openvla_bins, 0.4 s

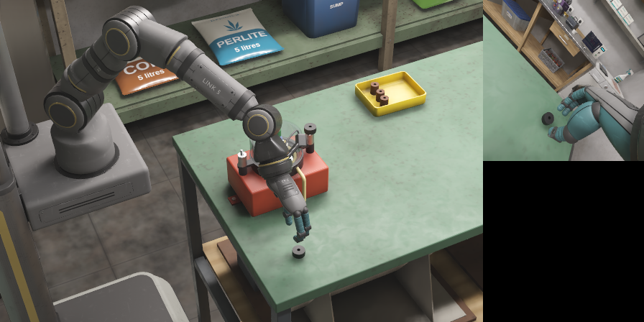R 102 129 1552, 4 75 65, 41 59 -70, 31, tips 12 17 105, 20 61 105, 6 61 105. Base. Camera 1173, -5 -76 -65

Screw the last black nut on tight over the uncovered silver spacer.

131 136 130 128 128 128 99 128 128 128 128 128 128 128 128 128 128 128 128
